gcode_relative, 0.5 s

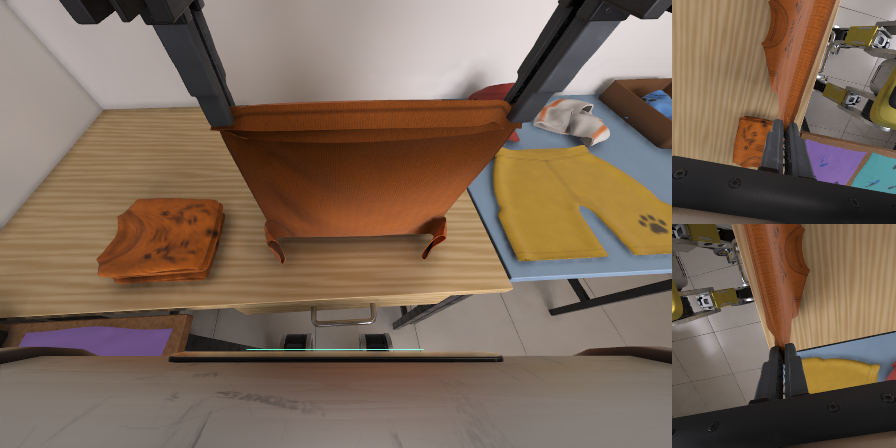R 308 -168 1119, 0 0 -100, 100 6 0, 4. L 303 104 1118, 0 0 -100, -100 -5 0, 4. Base. Head 0 58. Camera 109 0 1232, 53 0 -85, 0 -100 0

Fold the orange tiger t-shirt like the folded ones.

T1 G91 G1 X-24.5 Y2.6 Z45.7 A0.1 B-0.1 C-1.1 S6.4
T2 G91 G1 X-22.5 Y3.3 Z45.8 A-0.2 B0.0 C-1.2 S6.1
